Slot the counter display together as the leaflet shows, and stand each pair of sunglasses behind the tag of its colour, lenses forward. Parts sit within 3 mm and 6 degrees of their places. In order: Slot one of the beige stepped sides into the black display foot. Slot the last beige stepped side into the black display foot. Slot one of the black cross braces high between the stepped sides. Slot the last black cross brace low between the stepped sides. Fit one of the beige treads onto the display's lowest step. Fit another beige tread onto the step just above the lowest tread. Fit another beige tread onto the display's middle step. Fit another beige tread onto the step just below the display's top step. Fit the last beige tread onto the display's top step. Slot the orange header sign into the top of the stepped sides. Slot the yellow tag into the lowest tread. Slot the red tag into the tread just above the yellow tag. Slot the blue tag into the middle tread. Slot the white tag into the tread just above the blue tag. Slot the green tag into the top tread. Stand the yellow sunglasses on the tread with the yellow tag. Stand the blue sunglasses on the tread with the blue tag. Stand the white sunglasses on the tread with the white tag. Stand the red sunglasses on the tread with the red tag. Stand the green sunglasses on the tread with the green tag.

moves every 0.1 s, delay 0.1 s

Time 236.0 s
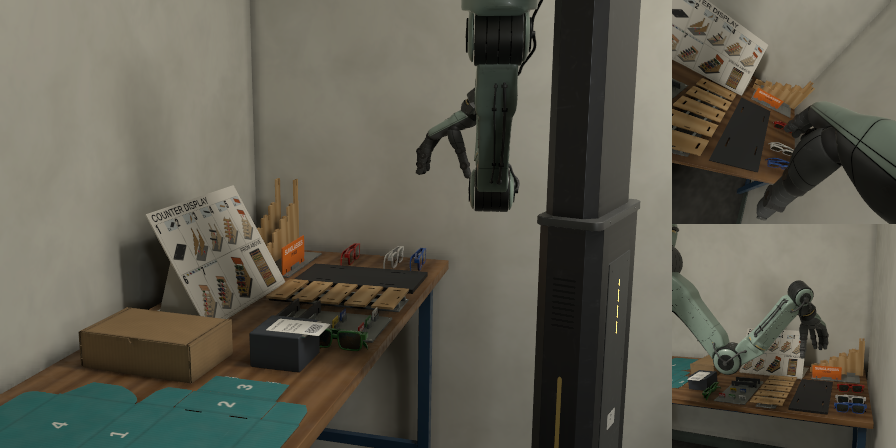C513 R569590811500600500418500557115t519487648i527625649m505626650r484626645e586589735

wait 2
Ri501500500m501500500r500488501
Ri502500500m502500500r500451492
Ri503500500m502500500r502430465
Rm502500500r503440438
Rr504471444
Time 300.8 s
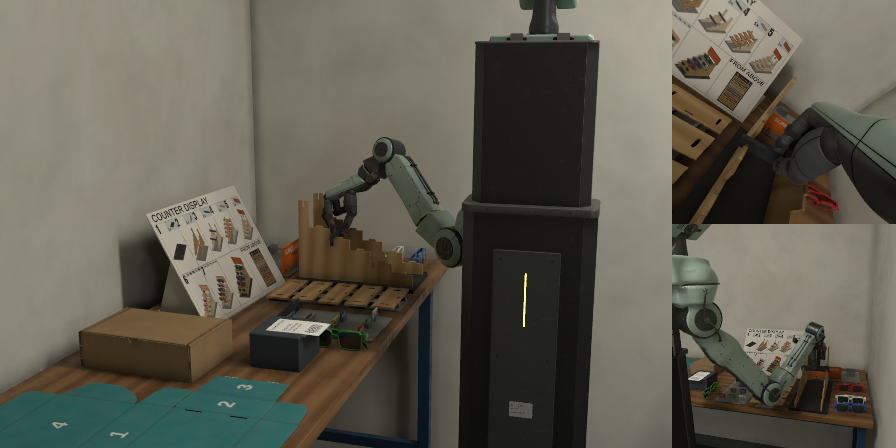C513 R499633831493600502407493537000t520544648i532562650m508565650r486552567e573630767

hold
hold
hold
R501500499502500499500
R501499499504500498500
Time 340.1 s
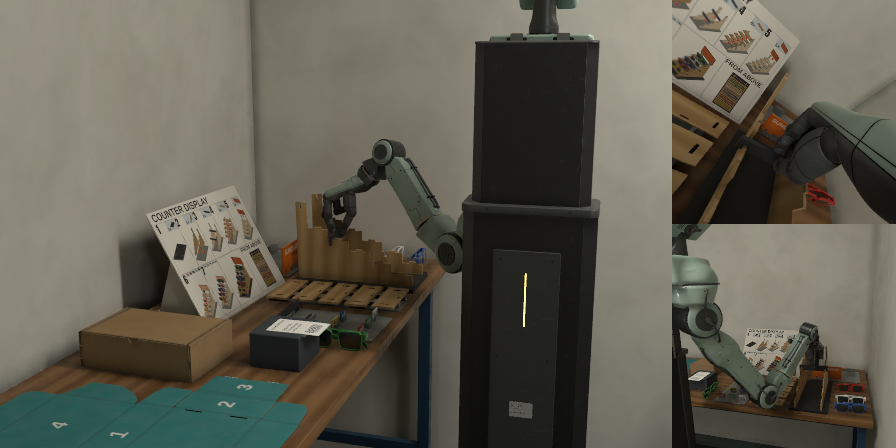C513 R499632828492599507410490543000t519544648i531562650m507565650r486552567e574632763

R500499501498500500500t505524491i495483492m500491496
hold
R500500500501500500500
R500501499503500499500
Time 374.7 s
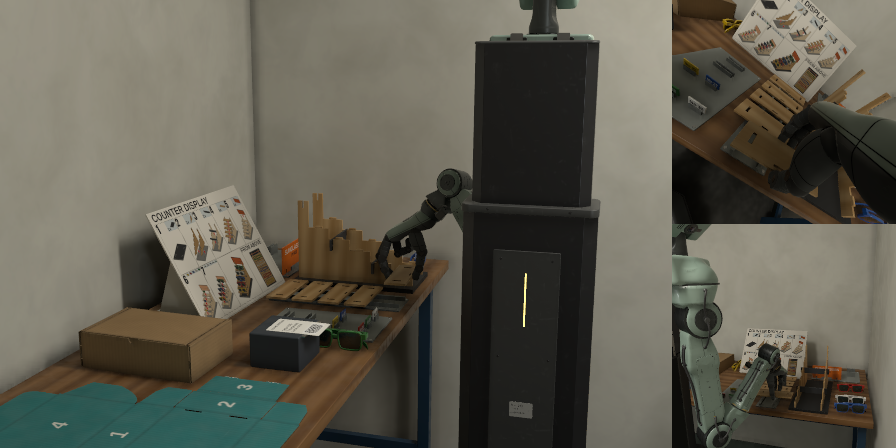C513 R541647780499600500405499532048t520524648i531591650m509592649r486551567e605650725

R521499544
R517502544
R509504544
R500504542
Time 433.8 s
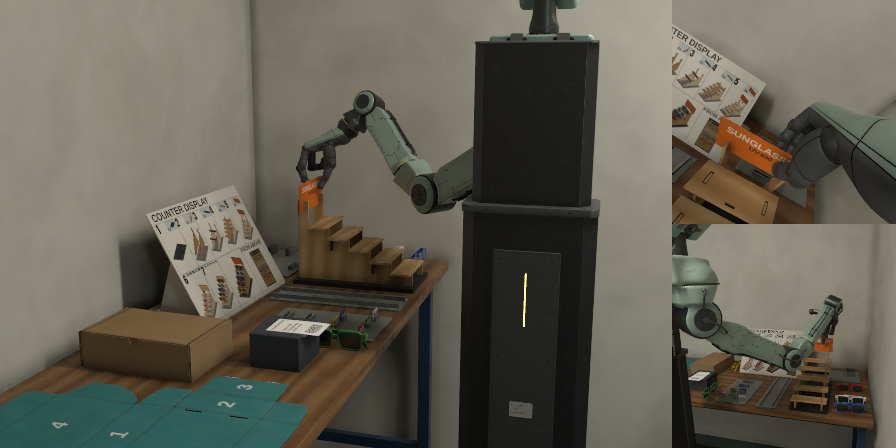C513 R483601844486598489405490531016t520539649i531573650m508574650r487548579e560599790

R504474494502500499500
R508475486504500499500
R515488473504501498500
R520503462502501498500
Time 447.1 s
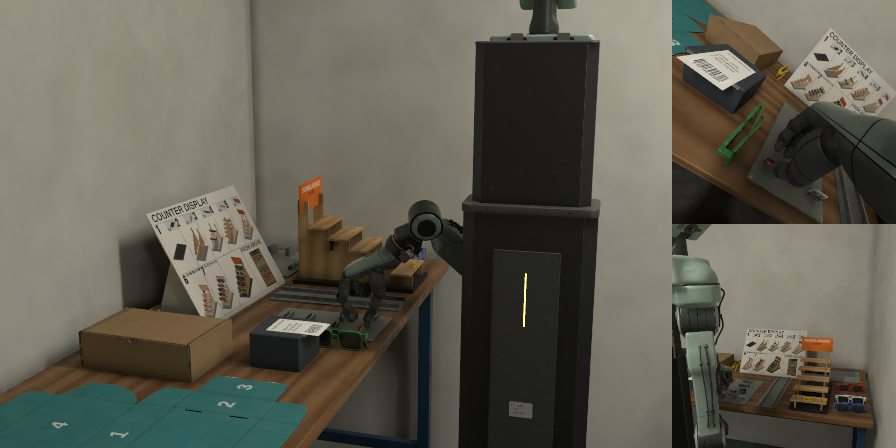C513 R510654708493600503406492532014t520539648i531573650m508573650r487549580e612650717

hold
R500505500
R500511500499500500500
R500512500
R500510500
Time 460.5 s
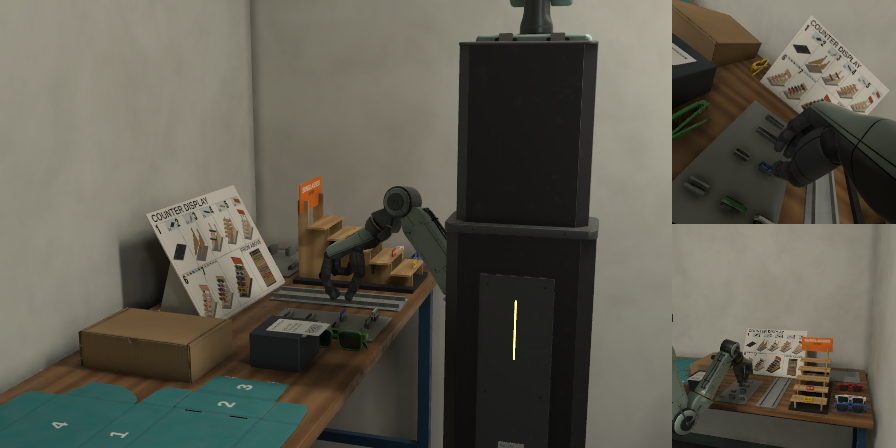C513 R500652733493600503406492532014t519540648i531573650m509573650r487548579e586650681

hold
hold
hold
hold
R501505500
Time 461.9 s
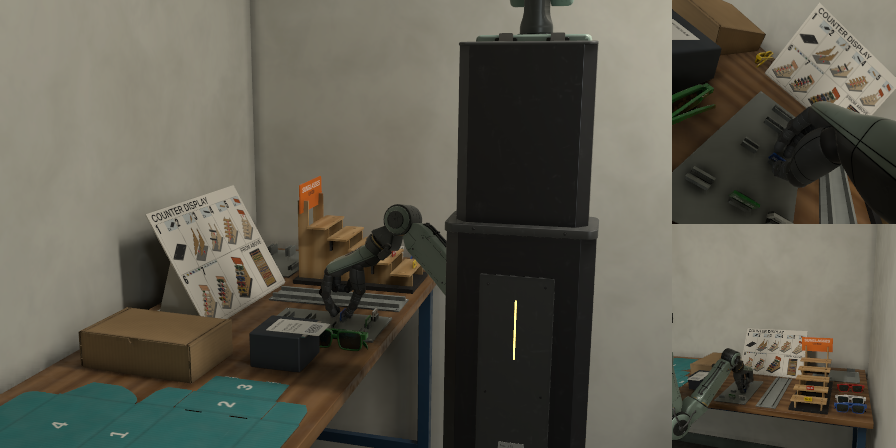C513 R500659734492600503406492532013t519540648i531572650m509573650r487548579e589650678

Rt500504500i500495500m499495500
Rt500499500i500495500m499495500
Ri500495500m500495500
Rt500501500i499499500m501500500
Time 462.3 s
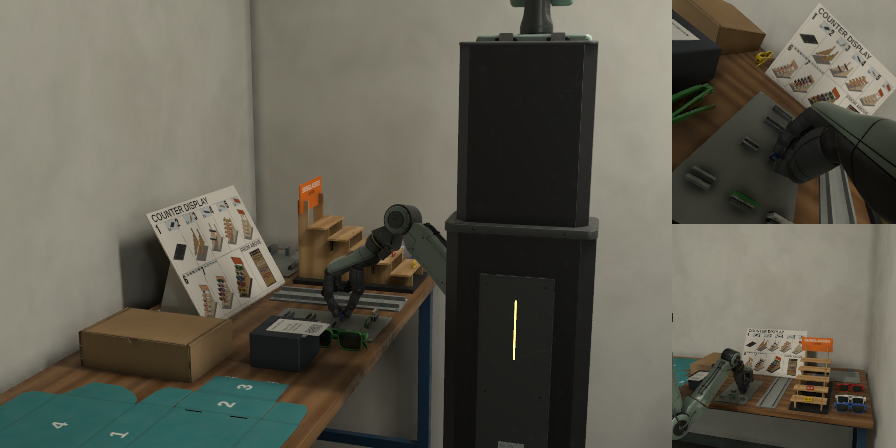C513 R500659734492600503406492532003t519543649i531566650m508565650r487548579e589650678

Rt501508498i499498499m500499499r500500499
Rt501509498r500500498
Rm499498499r500500497
Rt501507498i499498499m500497499r500501497
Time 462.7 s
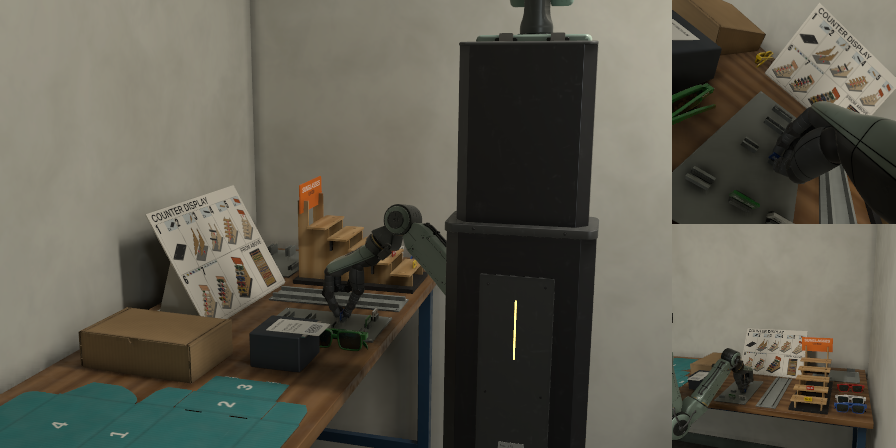C513 R500659734492600503406492532000t519545648i530564650m508565649r487548578e589650678

Rt501507498i499497499r500501497
Rt501509498i499496499
R500496501t501510497m499496498r500500498
R501489502t501511497i499495499m499495498r500500498
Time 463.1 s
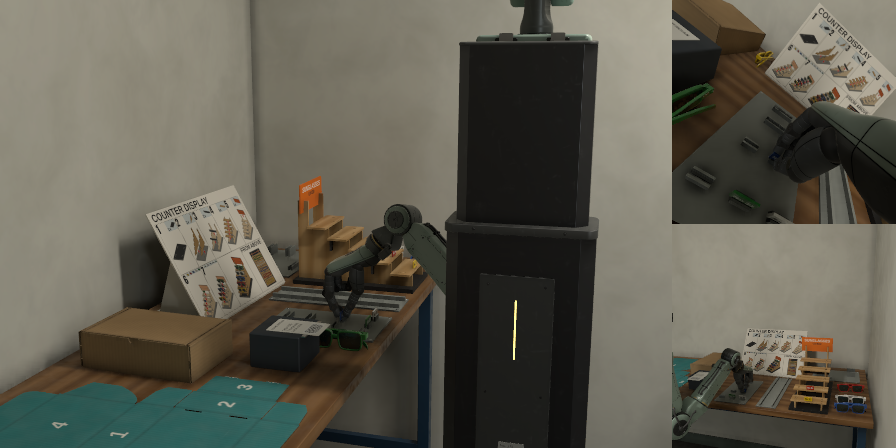C513 R500659734492600503406492532000t519546648i530564650m508564649r487549575e589650679

R503485508t501512496i499494498m499494497
R506486517t501513496i499493497r500500498
R510486527t501514495i499493497m500493497
R514483536
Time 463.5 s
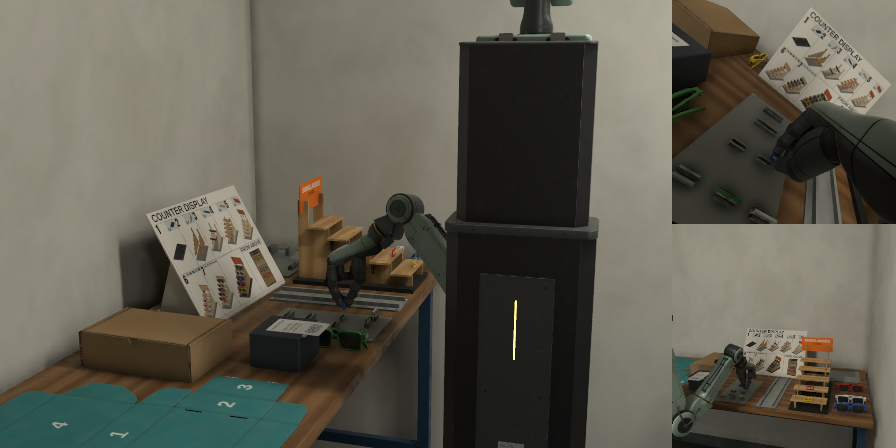C513 R503652741492600503406492532000t519546648i530563649m508564649r487549572e585649684

R515480542t502516494i498493497r500501499
R516479545t502517494i498492497m499492496r500501499
R517479545
R517478545t502518493i498491496m499491495r500500499
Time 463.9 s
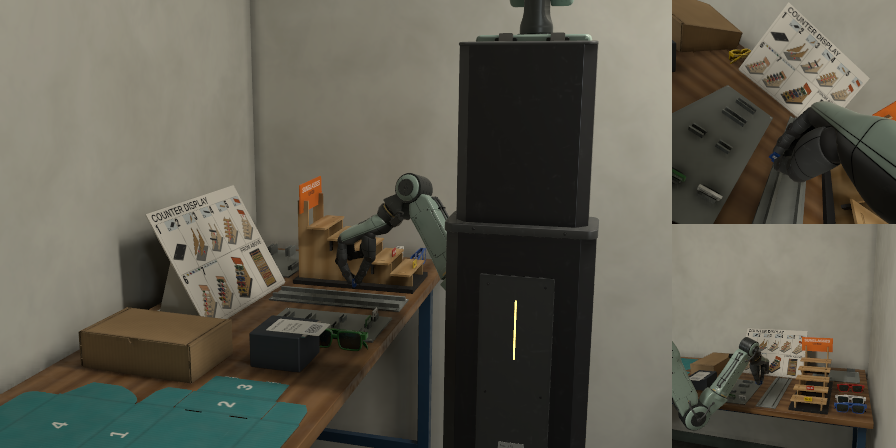C513 R509644758492600503406492532000t519547648i530564650m508564649r487550571e580647695

R516478545
R516479545t502520492i498490496m499490495r500501498
R516480545
R514482547t502522492i498489496
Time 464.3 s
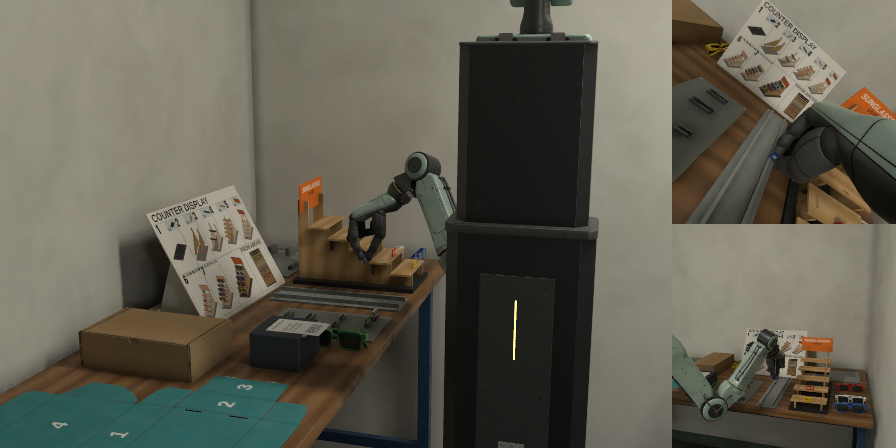C513 R517635778492600502406492532000t519547648i530564649m508563649r487551570e577640713

R511486549
R508492550t502523491i498488495m499489494r500500499
R505497551
R504499552
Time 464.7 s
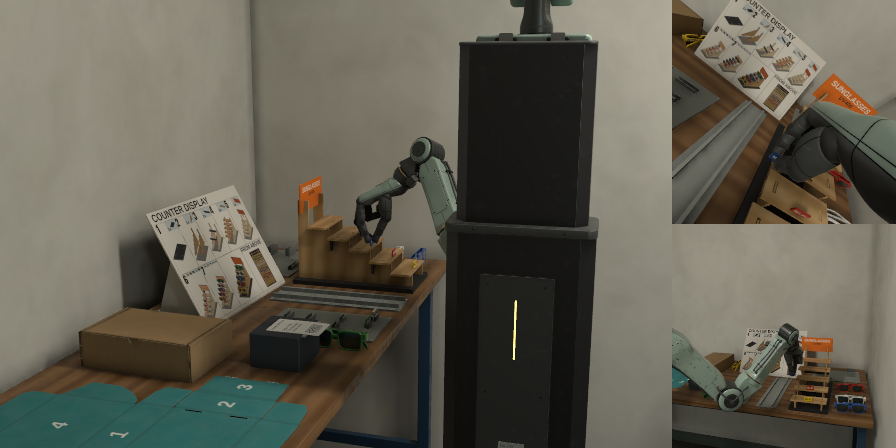C513 R521630803492600502406492532000t519547648i531563650m509564649r487551568e576629733

R503500547
R503500539
R502504527
R500510515
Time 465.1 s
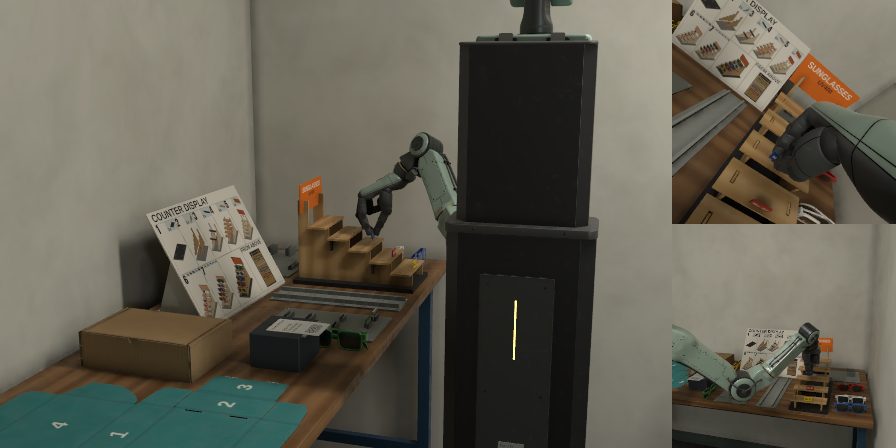C513 R522630819492600502406492532000t519547648i531563650m509564649r487551568e576621742

R500511506
R500506501
hold
hold
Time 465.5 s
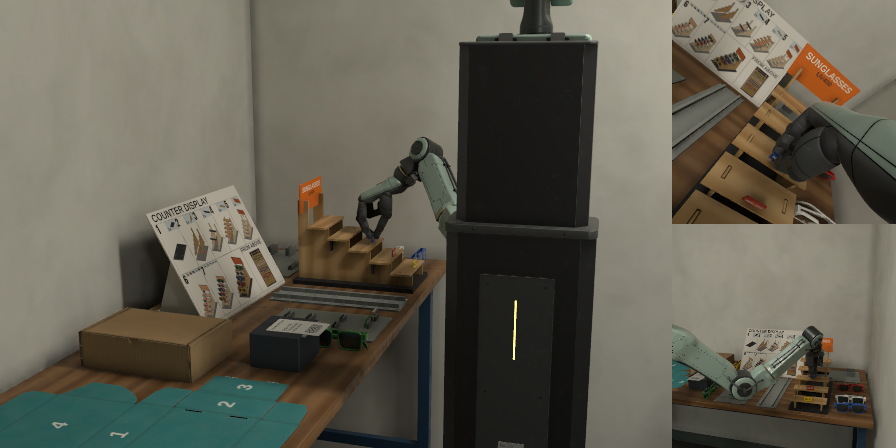C513 R523633822492600503406492532000t519547648i531563650m509564649r487551568e577620743

hold
hold
R500501499500501500500
R500502499500502501500
R500503499500502501500
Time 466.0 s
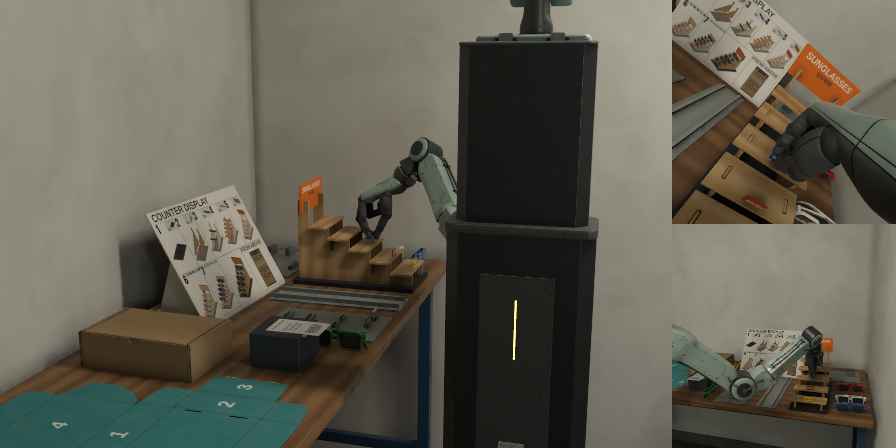C513 R523634822492600503406492533000t519547648i531563650m509564649r487551568e577621742

R500504500
R500506500
R500508500
R500506499
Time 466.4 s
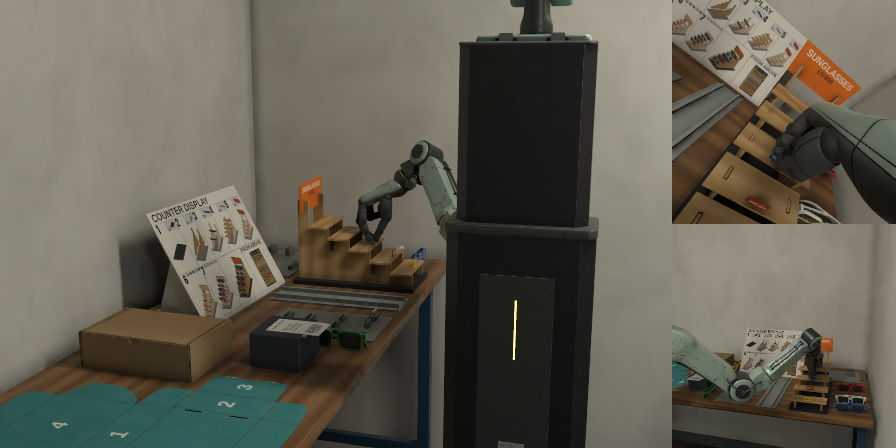C513 R522636822491600503407491534000t519547648i531563649m509564649r487551568e577622741

hold
hold
hold
hold
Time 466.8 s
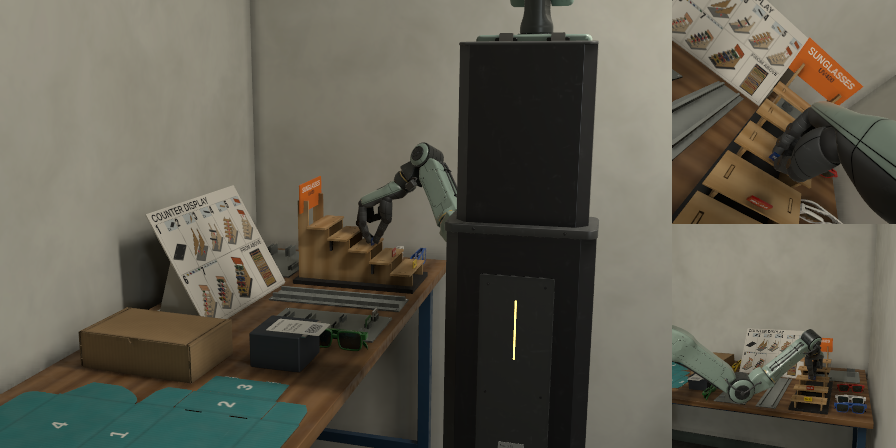C513 R523636822492600503407491534000t519547648i531563650m509564649r487551568e577622741

R500501500t501512496i499494498m499494497
R500500500t500499500i500499500m500499500
Ri500501500m500501500
hold
Rt500500499i500501500m500501500
Ri500501500m500501500
Rt500496500i500506500m500505500r500500501
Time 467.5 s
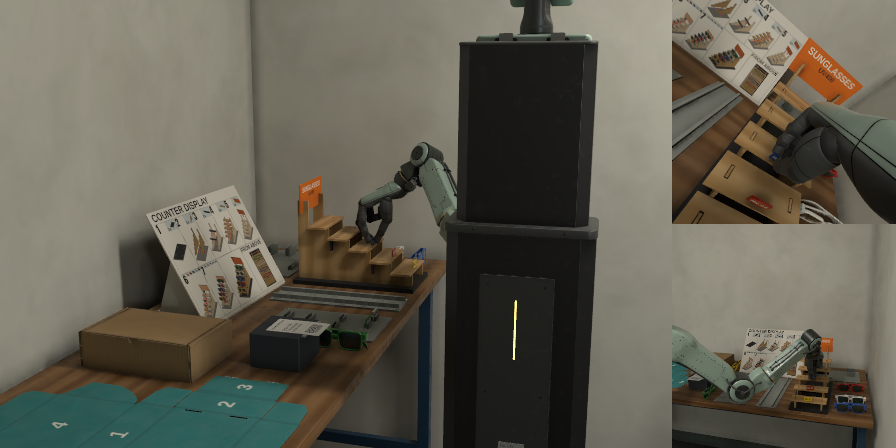C513 R523636822492600503407491534001t519544648i531565650m509565650r487551568e577622741

Rt500493501i500508500m499508500r500498505
Rm499506500r500497508
Rt500498500r500498508
R500498499r500499506
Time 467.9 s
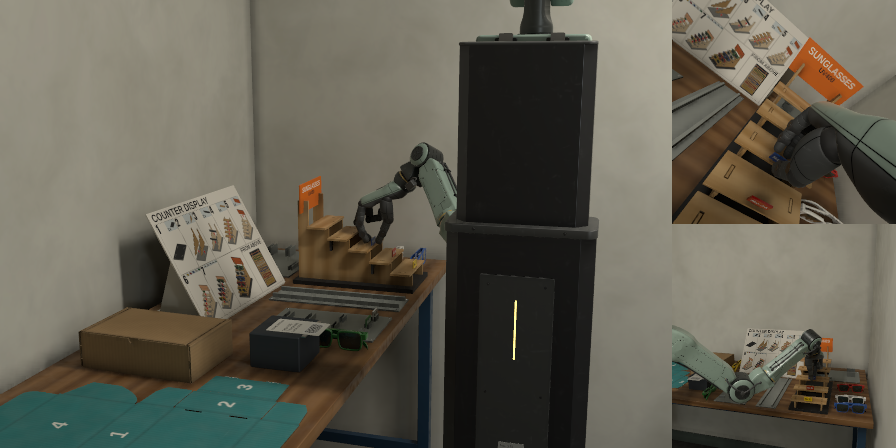C513 R522636821492600503407491534015t519538649i531573650m508572649r487548576e577622741

R500491497
R500483491r500500502
R499480478
R499482465500499499500
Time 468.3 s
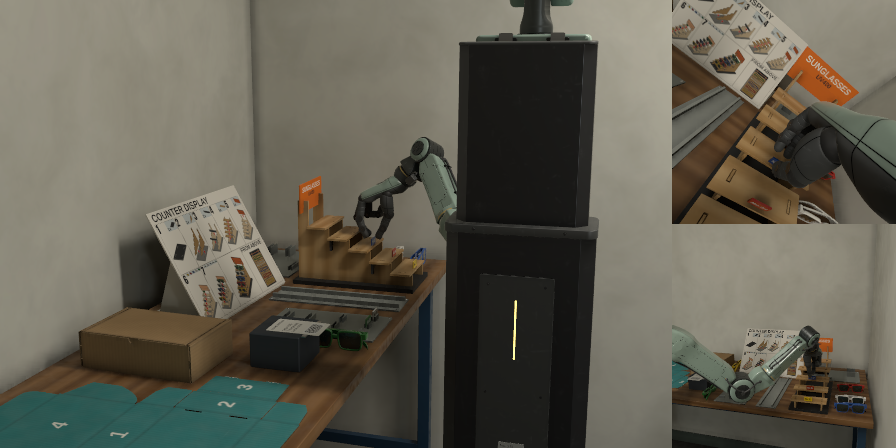C513 R522630817491600503407491534014t519539648i531573650m508572649r487548579e577623740

R497489455
R494497451
R492505450499499500500
R491510451
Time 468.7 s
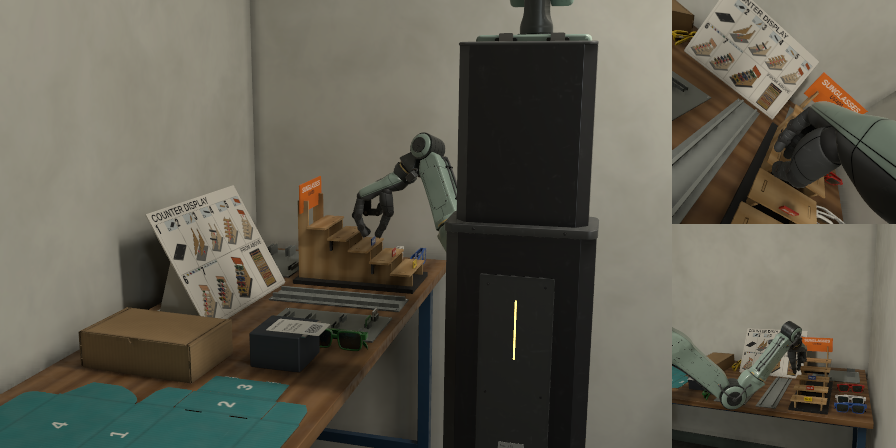C513 R520628796492600504406491533014t519539648i531573650m508572649r487548579e576632729

R491514451
R491516452
R493517452
R495517452
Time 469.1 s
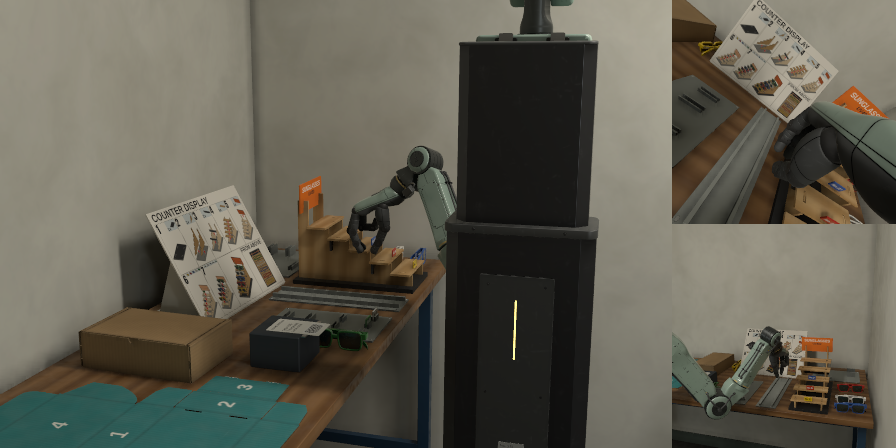C513 R517635775492600504406491533014t519539648i531573650m508572649r487548579e577641712

R498518453499499499500
R500518454
R503519454
R505520453
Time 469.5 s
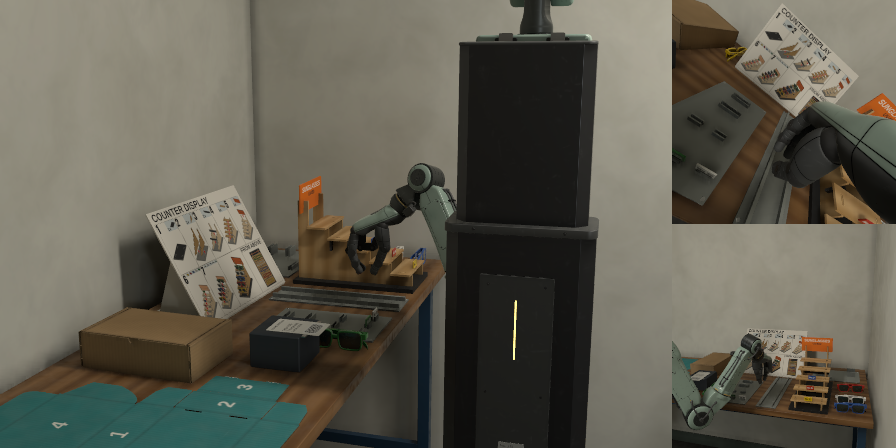C513 R517643754493600503406492533014t519539648i531573650m508572649r487548579e583647694

R506519455
R506519459499499500500
R504519471
R502518483
